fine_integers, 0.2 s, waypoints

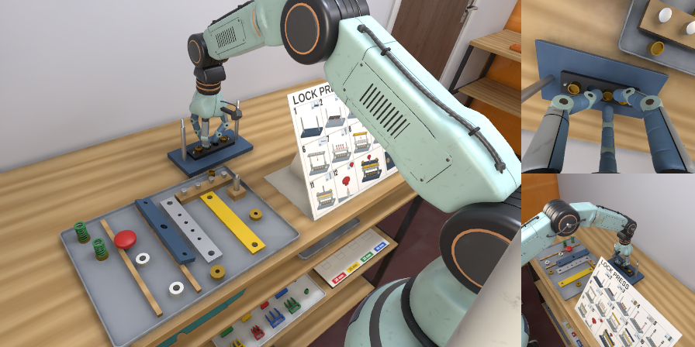R 658 14 59, 3 0 -100, 20 98 1, 20, tips 0 -18 147, 15 8 147, -16 9 147. Base. Camera -29 428 612, 57 -52 -64, -61 -79 9
65807,1393,5857,3105,30943,48,2015,0,-1832,14675,1545,843,14676,-1614,864,14663,0,0,0

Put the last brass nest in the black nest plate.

64298,2166,7861,3948,30902,90,2069,0,-1887,14675,1621,930,14673,-1607,914,14653,-7,-1,1
